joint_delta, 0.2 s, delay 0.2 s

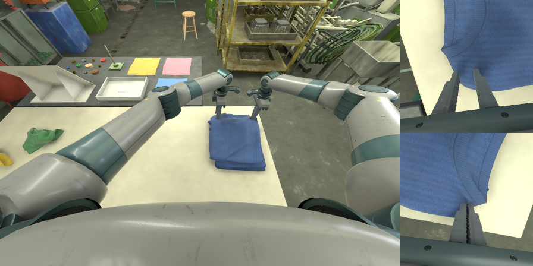R joints 74 40 -97 71 86 -74 -58, 664 -347 879, -10 0 -100, 100 0 -10, 2. L joints 69 -11 -82 39 70 -83 -39, 680 -116 891, -5 0 -100, -100 0 5, 30. Torso joints 846. Base. Head 0 58. Camera 126 -2 1557, 53 0 -85, 0 -100 0

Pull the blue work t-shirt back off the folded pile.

R499499500499500501500498 L496462503401498524444520 B500500500
